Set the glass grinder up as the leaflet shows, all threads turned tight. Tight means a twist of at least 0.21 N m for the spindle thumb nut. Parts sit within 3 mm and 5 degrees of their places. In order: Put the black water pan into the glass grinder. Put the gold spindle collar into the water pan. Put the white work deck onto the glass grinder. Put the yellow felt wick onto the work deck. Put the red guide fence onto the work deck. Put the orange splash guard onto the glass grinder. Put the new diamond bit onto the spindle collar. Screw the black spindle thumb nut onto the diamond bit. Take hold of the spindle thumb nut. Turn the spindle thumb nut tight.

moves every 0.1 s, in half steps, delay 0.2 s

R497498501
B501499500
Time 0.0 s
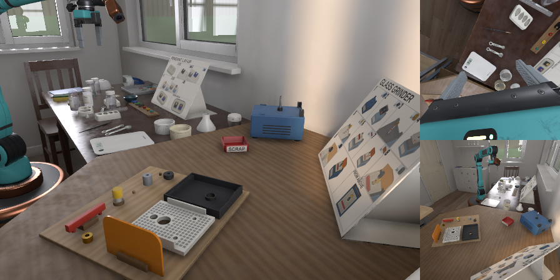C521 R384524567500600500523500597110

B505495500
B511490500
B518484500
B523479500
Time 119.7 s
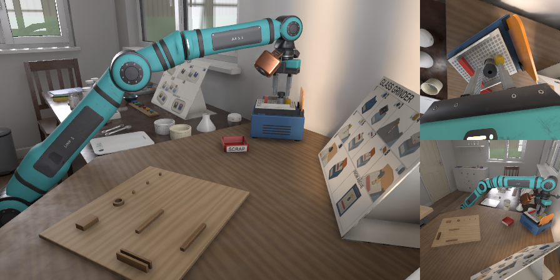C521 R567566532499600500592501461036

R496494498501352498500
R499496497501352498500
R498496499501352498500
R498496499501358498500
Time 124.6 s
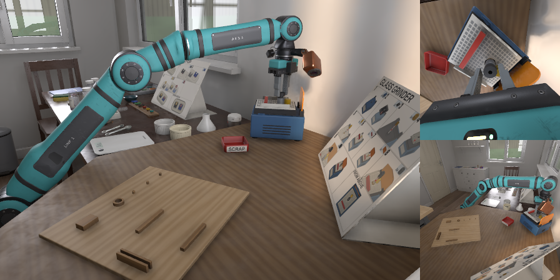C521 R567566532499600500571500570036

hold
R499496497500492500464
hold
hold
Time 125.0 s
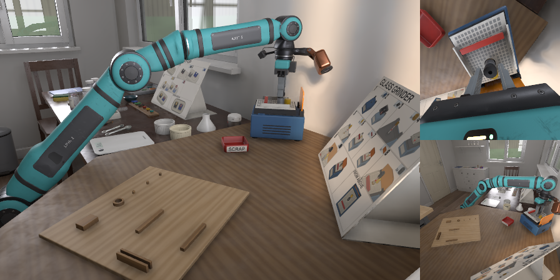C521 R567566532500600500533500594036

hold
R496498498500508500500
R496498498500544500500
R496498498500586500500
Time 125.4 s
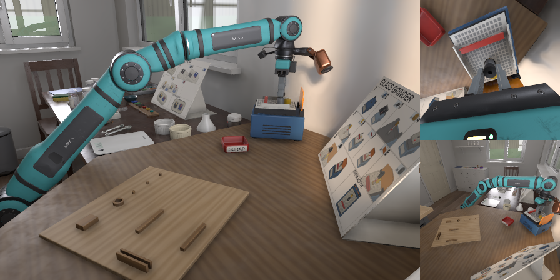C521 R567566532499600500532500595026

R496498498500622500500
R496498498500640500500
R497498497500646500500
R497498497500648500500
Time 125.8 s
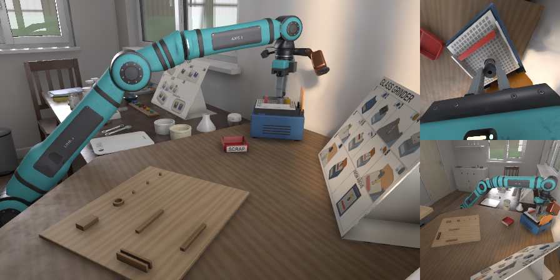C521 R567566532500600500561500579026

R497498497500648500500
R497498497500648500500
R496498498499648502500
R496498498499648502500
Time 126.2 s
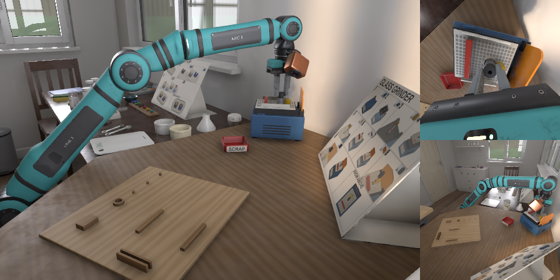C521 R567566532500600501599500514026

R496498498499648502500
R496498498499642502500
R496498498499606502500
hold
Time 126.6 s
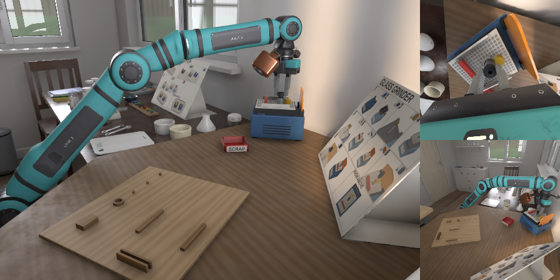C521 R568566532500600500580500440026

hold
hold
R497498497500504500500
hold
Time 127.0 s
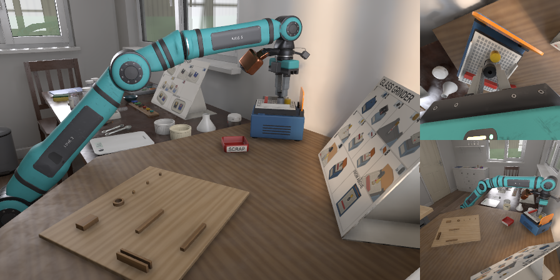C521 R568566532500600500546500411026

hold
hold
R496498498500500500510
hold
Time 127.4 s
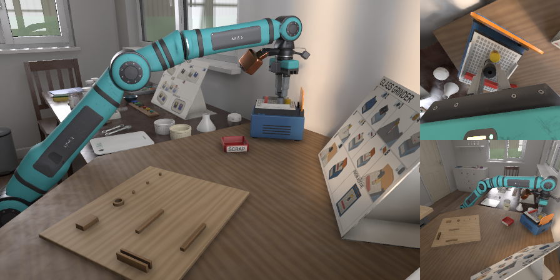C521 R568566532500600500544500410026

R496496498
hold
R496496498500492500500
R496496498500456500500
R496496498500414500500
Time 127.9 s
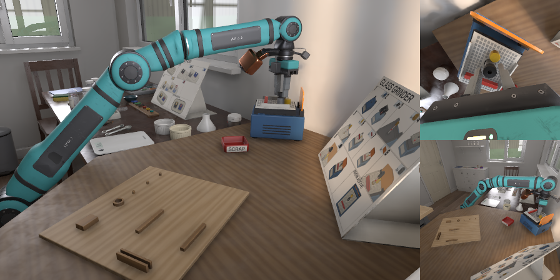C521 R567566532500600500544500410036

R498496499500378500500
R498496499500360500500
R498498499500354500500
R496498498500352500500
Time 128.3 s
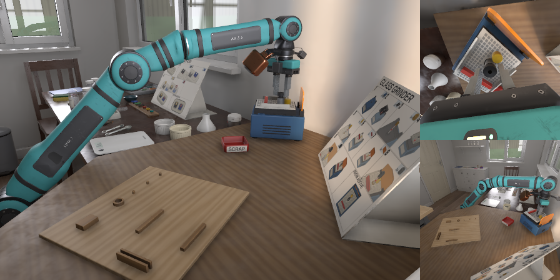C521 R567566532500600500571500429036

R496496498501352498500
R496496498501352498500
R498496499501350498500
R498496499501350498500
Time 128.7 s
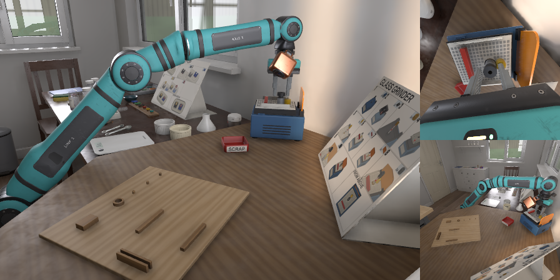C521 R567566532499600500600501499036

R498496499501350498500
R496496498501358498500
R497496497501396498500
R497496497501438498500
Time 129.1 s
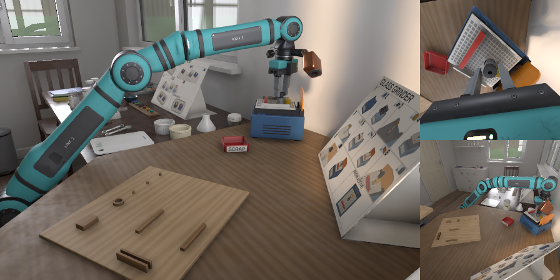C521 R567566532499600500571500570036

hold
R498496499500492500464
hold
hold
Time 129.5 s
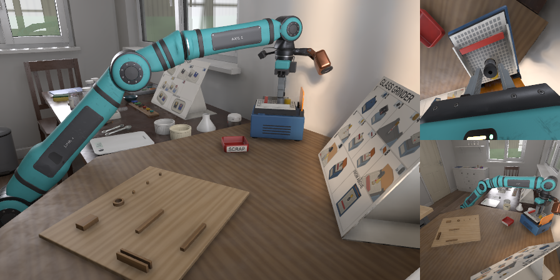C521 R567566532500600500533500595036

hold
R496498498500508500500
R496498498500544500500
R496498498500586500500
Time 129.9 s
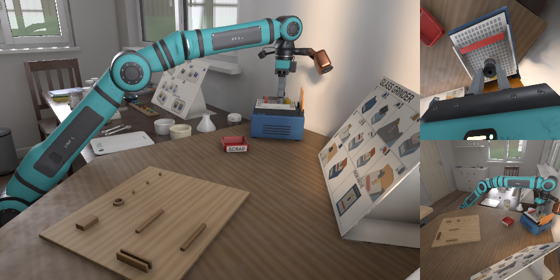C521 R567566532499600500532500595026

R496498498500622500500
R497498497500640500500
R497498497500646500500
R497498497500648500500
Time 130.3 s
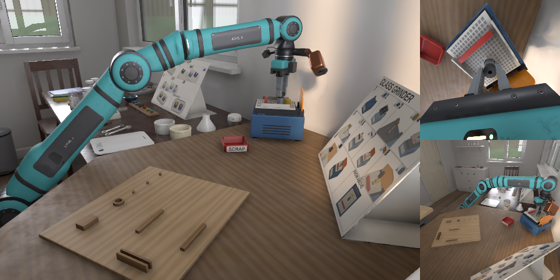C521 R567566532500600500568500573026

R496498498500648500500
R496498498500648500500
R496498498499648502500
R496498498499648502500
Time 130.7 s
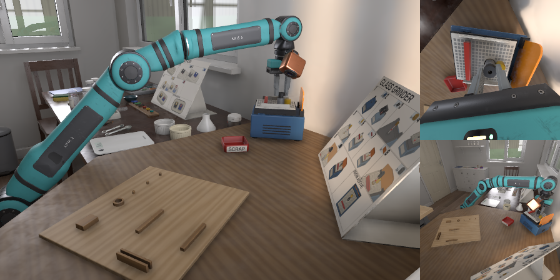C521 R567566532500600501600500504026

R496498498499648502500
R496498498499642502500
R496498498499606502500
hold
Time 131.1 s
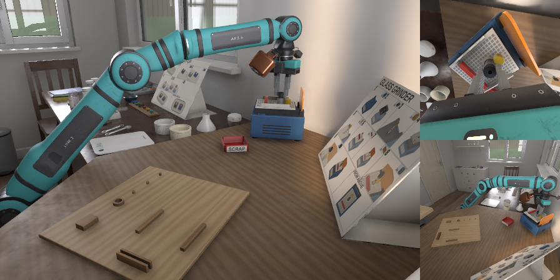C521 R568566532500600500574500432026

hold
hold
R496498498500504500500
hold
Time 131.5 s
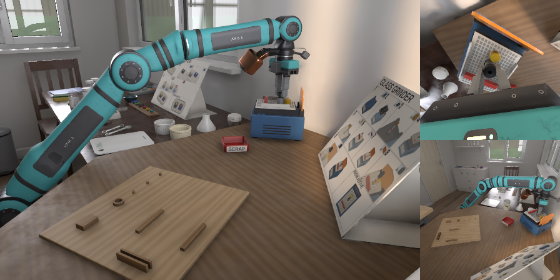C521 R568566532500600500545500411026

hold
hold
R496498498500500500510
hold
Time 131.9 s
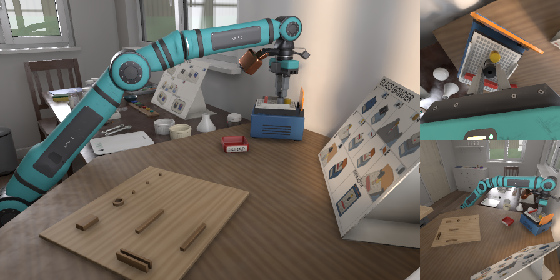C521 R568566532500600500544500410026

hold
hold
R497496497500492500500
R497496497500456500500
R497496497500412500500
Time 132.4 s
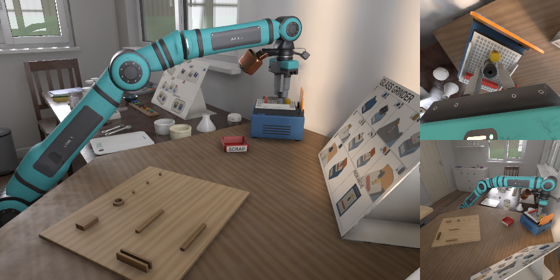C521 R567566532500600500544500410036

R496496498500378500500
R498496499500360500500
R498496499500354500500
R498496499500352500500
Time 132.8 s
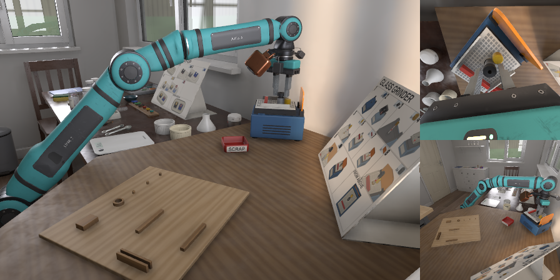C521 R567566532500600500577500437036

R496496498500352500500
R496496498501352498500
R496496498501352498500
R498496499501352498500
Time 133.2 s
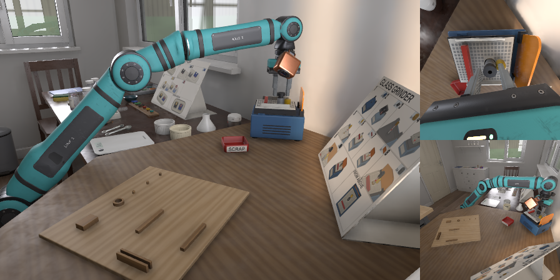C521 R567566532499600500600501509036

R498496499501352498500
R498498499501358498500
R496498498501394498500
R496496498
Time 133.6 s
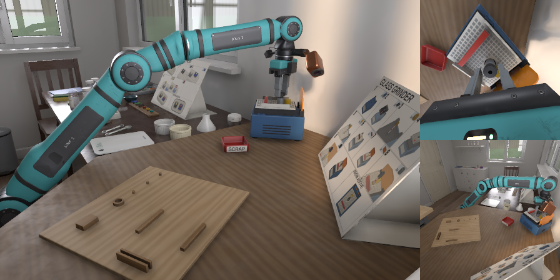C521 R567566532499600500564500577036

hold
R498496499500492500464
hold
hold
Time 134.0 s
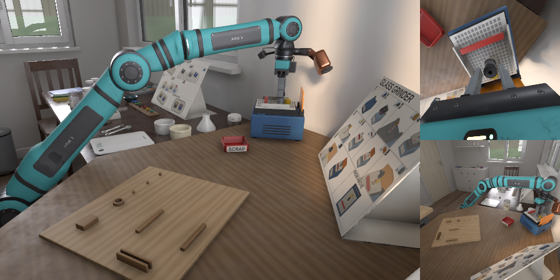C521 R567566532500600500533500595036

hold
R497498497500508500500
R497498497500544500500
R497498497500586500500
R497498497500622500500
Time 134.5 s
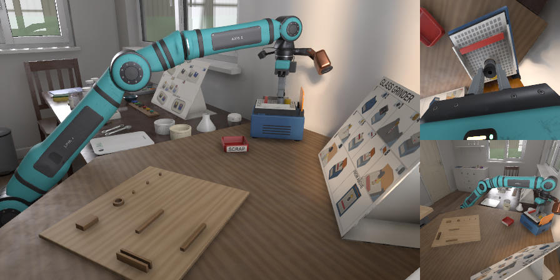C521 R567566532500600500533500595026

R496498498500640500500
R496498498500646500500
R496498498500648500500
R497498497500648500500
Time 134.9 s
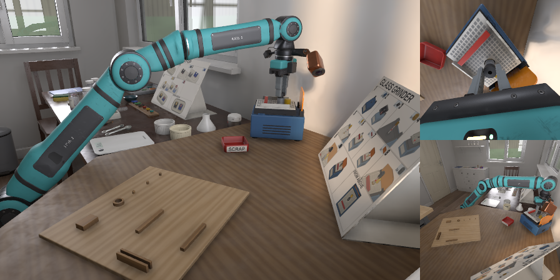C521 R567566532500600500575500566026

R497498497500650500500
R497498497500650500500
R497498497500650500500
R497498497499650502500
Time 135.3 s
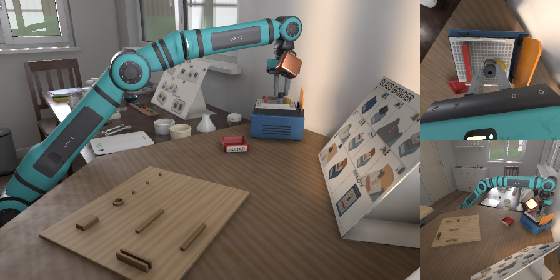C521 R567566532500600500600500495026

R497498497499642502500
R496498498499606502500
hold
hold
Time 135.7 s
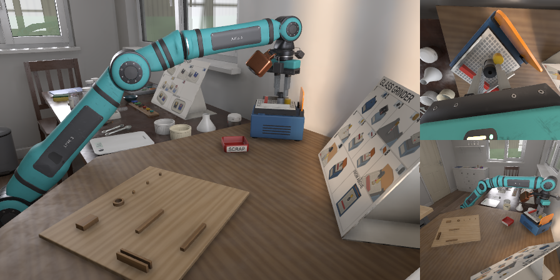C521 R568566532500600500567500426026

R494498498500510500500
hold
hold
hold
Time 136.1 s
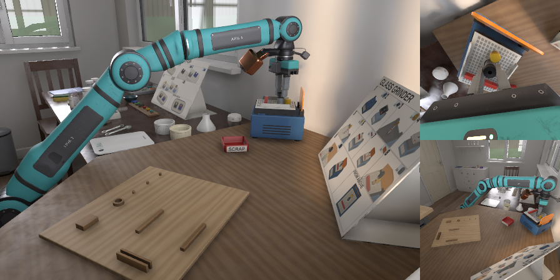C521 R568566532500600500545500411026

R494498498500500500510
hold
R496496498
hold
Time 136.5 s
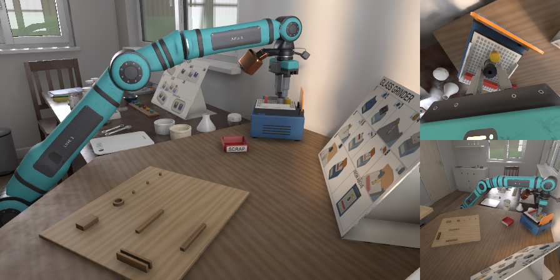C521 R567566532500600500544500410036

R498496499500492500500
R498496499500456500500
R499496497500414500500
R499496497500378500500
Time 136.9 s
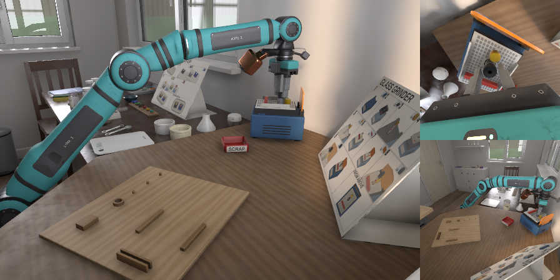C521 R567566532500600500546500411036

R497496497500360500500
R496496498500354500500
R496496498500352500500
R498498499500352500500
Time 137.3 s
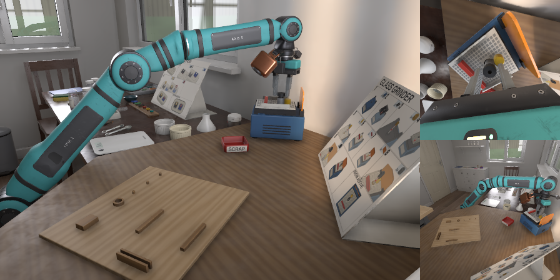C521 R567566532500600500588500452036

R498498499500352500500
R498498499501352498500
R496496498501350498500
R496494498501350498500
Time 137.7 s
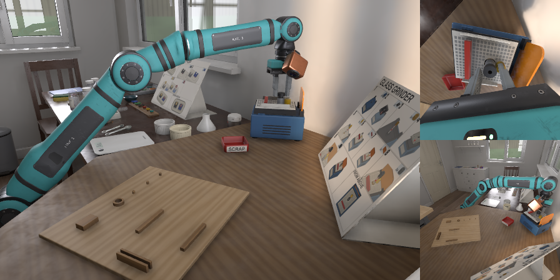C521 R567566532499600500596501528036

R496496498501358498500
R498496499501396498500
R498498499501438498500
hold
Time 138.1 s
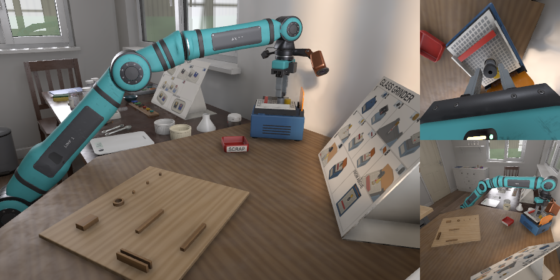C521 R567566532499600500549500587036

R496496498500492500464
hold
hold
hold
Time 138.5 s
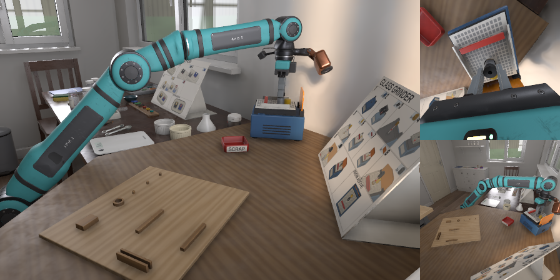C521 R567566532500600500532500595026

R496496498500508500500
R496496498500544500500
R496496498500586500500
R496496498500622500500
R497496497500640500500
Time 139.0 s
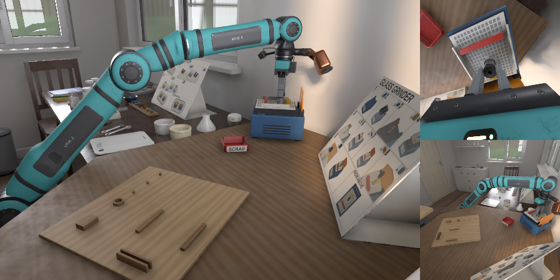C521 R567566532500600500536500593026

R497496497500646500500
R497496497500648500500
R496496498500648500500
R496496498500648500500
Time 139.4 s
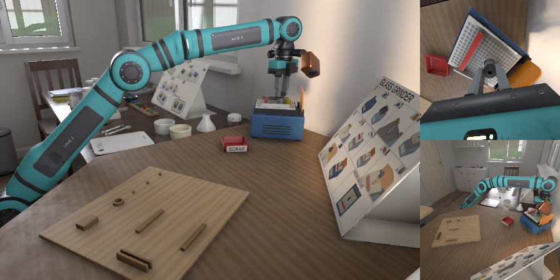C521 R567566532500600500586500550026

R496496498500648500500
R496496498500648500500
R497496497500648500500
R497496497500642500500
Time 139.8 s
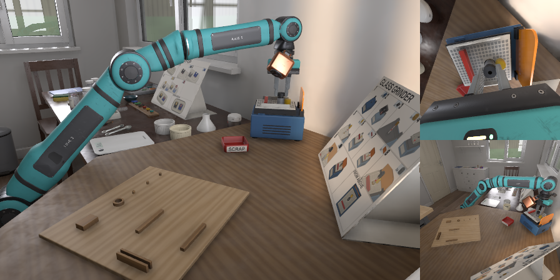C521 R567566532500600500597500475026

R497496497500606500500
hold
hold
hold
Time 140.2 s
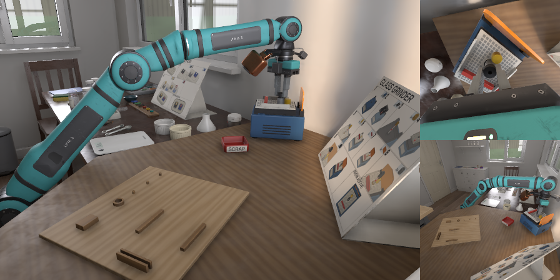C521 R568566532500600500554500416026

hold
hold
R496496498500500500510
hold
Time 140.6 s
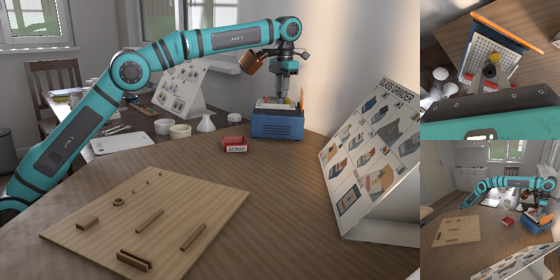C521 R568566532500600500544500410026

hold
hold
R496498498500492500500
R496498498500456500500
R496496498500414500500
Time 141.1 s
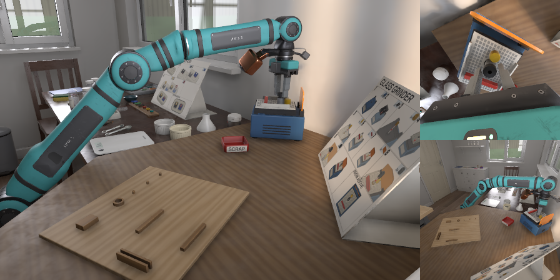C521 R567566532500600500544500410036

R498496499500378500500
R498496499500360500500
R498496499500354500500
R496498498500352500500
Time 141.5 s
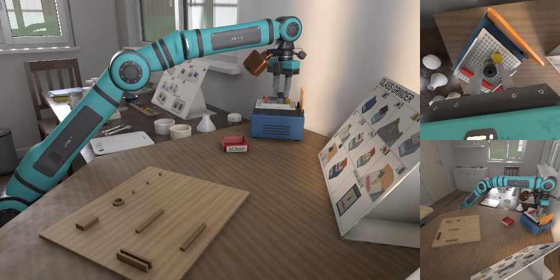C521 R567566532500600500571500430036

R496496498500352500500
R496496498501352498500
R498496499501352498500
R498496499501352498500
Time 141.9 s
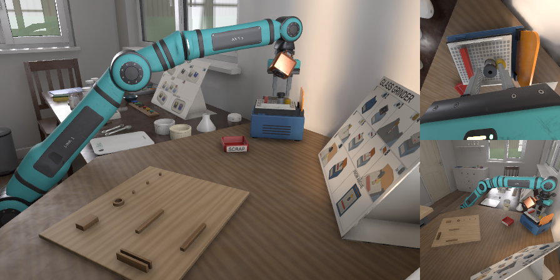C521 R567566532499600500600501499036

R499496497501350498500
R497498497501358498500
R497496497501394498500
R496496498
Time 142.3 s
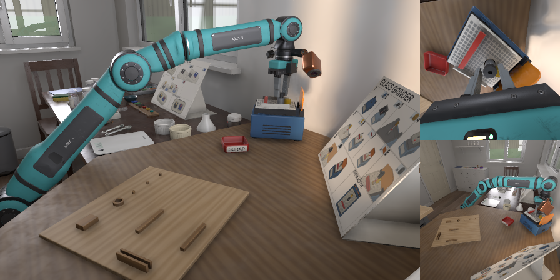C521 R567566532499600500571501570036

hold
R498498499500492500464
hold
hold
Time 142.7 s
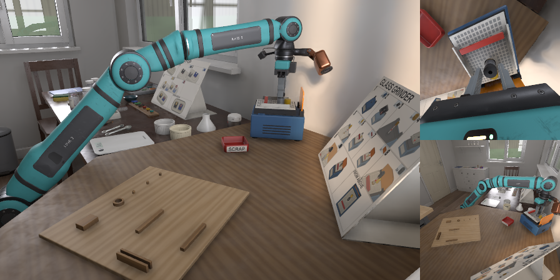C521 R567566532500600500533500594036

hold
R496496498500508500500
R496496498500544500500
R496496498500586500500
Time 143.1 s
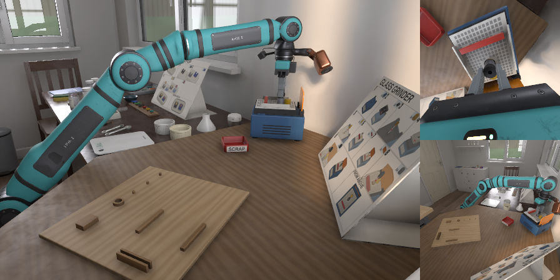C521 R567566532500600500532500595026

R496498498500622500500
R497498497500640500500
R497498497500646500500
R497496497500648500500
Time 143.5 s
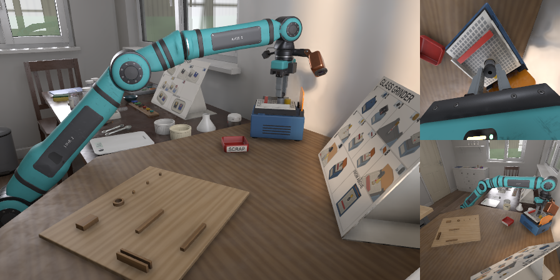C521 R567566532500600500568500573026

R497496497500648500500
R496498498500648500500
R496498498500648500500
R496498498500648500500
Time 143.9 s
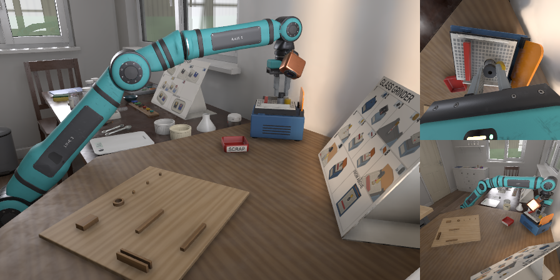C521 R567566532500600500600500504026

R496498498500648500500
R497498497500642500500
R497498497500606500500
hold
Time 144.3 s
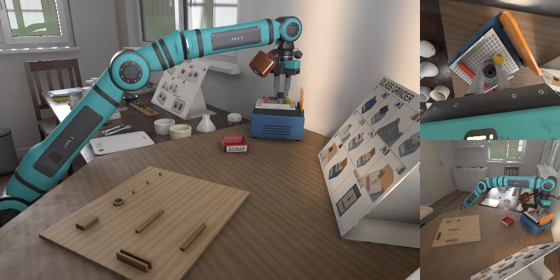C521 R568566532500600500574500432026

hold
hold
hold
hold
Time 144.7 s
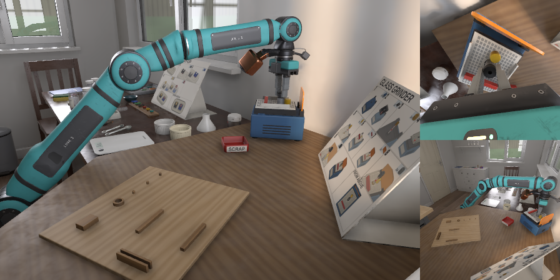C521 R568566532500600500545500411026

R496496498500500500510
hold
hold
R496496498
